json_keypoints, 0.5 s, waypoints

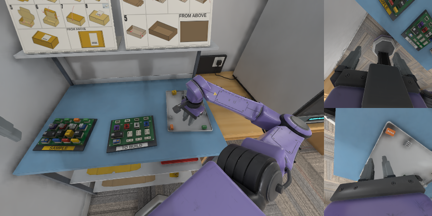R 338 -365 71, 1 2 -100, 100 8 1, 26. L 441 210 309, 0 0 -100, 0 -100 0, 94. Base. Head -35 48. Camera 115 -46 570, 55 -39 -74, -58 -82 0
{"right": {"points": [337.0, -367.0, 191.1, 315.4, -367.0, 70.8, 361.0, -363.3, 71.3]}, "left": {"points": [441.5, 209.8, 429.1, 441.5, 152.6, 309.2, 441.4, 266.6, 309.1]}, "base": [0.0, 0.0, 0.000], "head": [-0.616, 0.835]}

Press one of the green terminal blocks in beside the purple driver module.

{"right": {"points": [283.0, -433.7, 179.1, 261.2, -425.1, 59.2, 303.8, -441.9, 59.0]}, "left": {"points": [441.8, 210.1, 428.6, 441.9, 153.0, 308.7, 441.9, 267.0, 308.6]}, "base": [0.0, 0.1, 0.000]}
